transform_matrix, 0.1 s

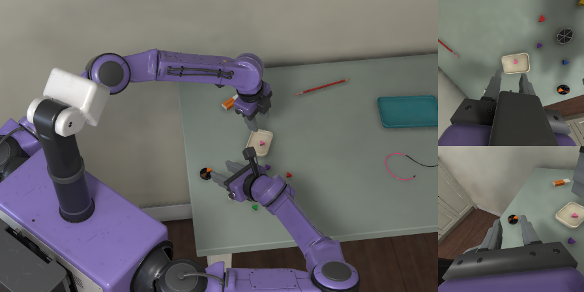R 470 -34 81, 16 86 -48, 98 -19 0, 40. L 648 -13 103, 20 -8 -98, -98 1 -20, 40. Camera -395 -695 1575, 49 38 -79, 62 -79 0
right matrix: 0.085 0.983 0.164 0.470 0.471 -0.185 0.862 -0.034 0.878 0.004 -0.479 0.081; gripper: 0.040
left matrix: -0.023 -0.980 0.196 0.648 -0.996 0.007 -0.084 -0.013 0.081 -0.197 -0.977 0.103; gripper: 0.040

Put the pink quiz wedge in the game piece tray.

right matrix: 0.084 0.984 0.160 0.470 0.473 -0.181 0.862 -0.035 0.877 0.003 -0.480 0.082
left matrix: -0.023 -0.981 0.194 0.649 -0.996 0.006 -0.085 -0.013 0.082 -0.195 -0.977 0.115
